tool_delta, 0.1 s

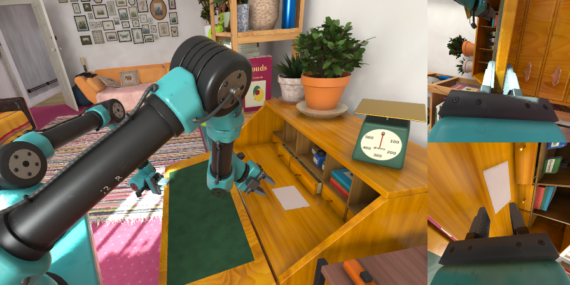R 144 499 675, 76 63 14, 62 -78 10, 40. L -259 634 912, 88 -18 -43, 21 98 3, 17. Camera 1307, -3 43 90, 100 7 0

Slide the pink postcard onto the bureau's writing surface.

R501506477500500500500 L502501498500501499496
